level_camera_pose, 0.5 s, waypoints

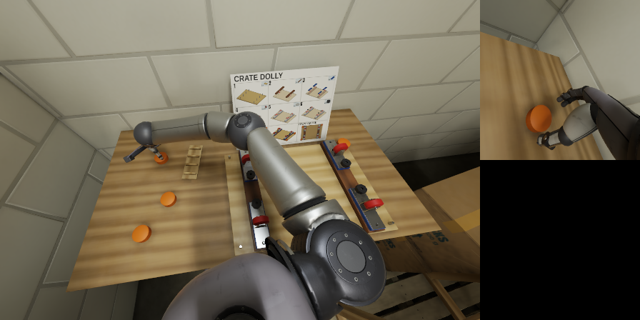R -334 528 382, 0 100 -1, -61 1 79, 64, tips 12 1 104, 20 77 105, 5 77 105, -8 34 55. Base. Head -23 57. Camera 593, 0 84 54, 100 0 0
R417632345500600499439501579064t500500500i500500500m500500500r500500500 B500500500 E500500

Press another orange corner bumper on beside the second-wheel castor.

R415637346500600500438500579065i501500500m499500500
